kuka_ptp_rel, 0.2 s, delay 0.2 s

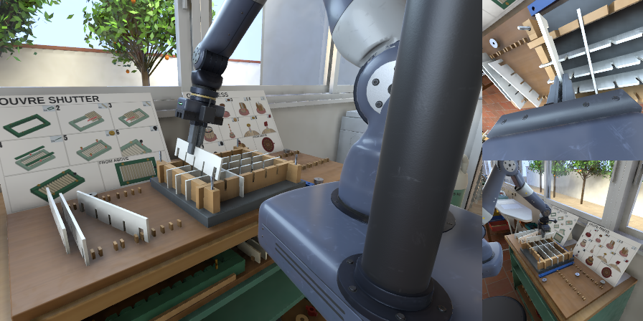R joints -19 39 93 18 46 -6, 469 189 142, -2 22 -97, 20 -95 -22, 4. Torso joints 513. Base. Camera -182 360 317, 87 -40 -29, -42 -91 2

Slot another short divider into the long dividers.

PTP_REL {A1 -2.01, A2 -0.14, A3 -0.09, A4 -6.32, A5 0.22, A6 5.20}
GRIP(0.0)
